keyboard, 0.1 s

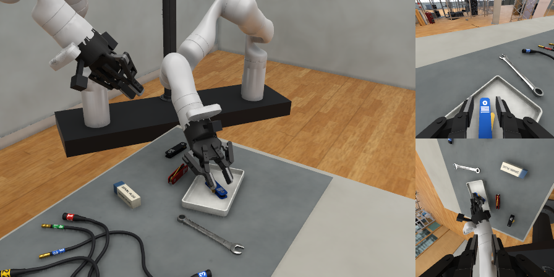R -163 350 868, 64 76 14, -71 51 49, 24. L 44 559 830, 40 61 -69, -86 0 -50, 38. Camera 608, 1 48 88, 100 -3 0

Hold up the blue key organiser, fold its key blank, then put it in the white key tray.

L> a4 r15 w7
